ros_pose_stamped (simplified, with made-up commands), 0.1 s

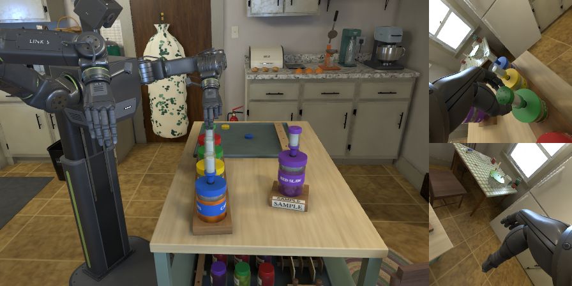R 478 -308 1185, 0 0 -100, 79 -62 0, 81, tips 13 -10 103, 18 89 104, 3 90 105, -11 90 102, -24 88 86. L 493 79 1086, 4 2 -100, -57 82 -1, 34, tips 13 -16 104, 20 -62 105, 5 -62 105, -9 -36 47, -18 -35 43. Base. Camera 1059 -750 1447, -51 77 -39, 84 54 -2
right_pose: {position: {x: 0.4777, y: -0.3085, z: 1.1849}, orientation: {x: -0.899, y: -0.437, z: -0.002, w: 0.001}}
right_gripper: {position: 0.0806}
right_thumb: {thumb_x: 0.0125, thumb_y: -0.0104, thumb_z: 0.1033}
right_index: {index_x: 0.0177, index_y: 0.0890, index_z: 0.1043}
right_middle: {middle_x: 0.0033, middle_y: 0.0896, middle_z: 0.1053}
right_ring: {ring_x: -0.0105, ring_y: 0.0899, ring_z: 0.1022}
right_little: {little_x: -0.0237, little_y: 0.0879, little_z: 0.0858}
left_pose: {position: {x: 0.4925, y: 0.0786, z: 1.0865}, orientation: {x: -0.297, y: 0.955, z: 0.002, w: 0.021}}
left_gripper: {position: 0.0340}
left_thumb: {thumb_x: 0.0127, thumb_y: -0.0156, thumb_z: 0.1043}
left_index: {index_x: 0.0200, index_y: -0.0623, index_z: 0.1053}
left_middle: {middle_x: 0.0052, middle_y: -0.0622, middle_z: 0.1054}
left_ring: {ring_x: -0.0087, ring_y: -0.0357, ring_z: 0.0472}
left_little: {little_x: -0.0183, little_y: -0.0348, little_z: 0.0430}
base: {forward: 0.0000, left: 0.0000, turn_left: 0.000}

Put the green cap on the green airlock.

right_pose: {position: {x: 0.4777, y: -0.3084, z: 1.1849}, orientation: {x: -0.899, y: -0.437, z: -0.002, w: 0.001}}
left_pose: {position: {x: 0.4930, y: 0.0790, z: 1.0849}, orientation: {x: -0.293, y: 0.956, z: 0.002, w: 0.021}}
left_gripper: {position: 0.0192}
left_thumb: {thumb_x: 0.0147, thumb_y: -0.0306, thumb_z: 0.1013}
left_index: {index_x: 0.0191, index_y: -0.0547, index_z: 0.1034}
left_middle: {middle_x: 0.0052, middle_y: -0.0542, middle_z: 0.1034}
left_ring: {ring_x: -0.0090, ring_y: -0.0352, ring_z: 0.0470}
left_little: {little_x: -0.0177, little_y: -0.0341, little_z: 0.0438}
